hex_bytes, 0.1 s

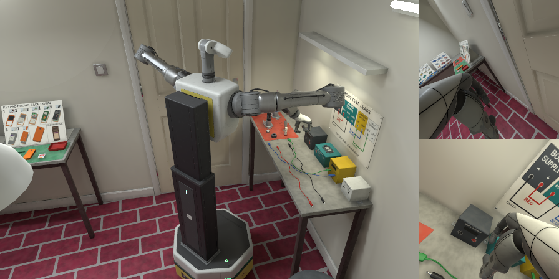R 528 956 1550, 4 100 2, 100 -4 3, 14, tips 16 30 122, 18 72 124, 7 47 80, -11 44 72. L -297 913 1824, -4 100 9, 99 5 -12, 15, tips 16 -29 122, 18 -73 124, 7 -47 80, -11 -43 71. Base. Camera 1894, -3 53 85, 100 5 0

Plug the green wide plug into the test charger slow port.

800800800800800800DF3800800800800800800800800800800800800800800800800800800DB3800800800800800800800800800800800800809828869
